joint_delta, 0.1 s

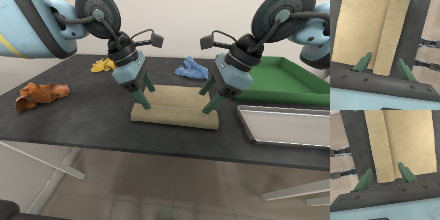R joints 153 36 -99 102 -62 74 -27, 521 -89 93, 2 33 -94, 100 0 3, 73. L joints 153 36 -99 102 -62 73 -26, 523 86 93, 3 -35 -94, -100 -1 -3, 73. Torso joints 216. Base. Head 6 46. Camera 252 8 315, 69 7 -72, 10 -100 0

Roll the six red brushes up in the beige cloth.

R498518516579412460562500 L496519520582408462566500 B500500500
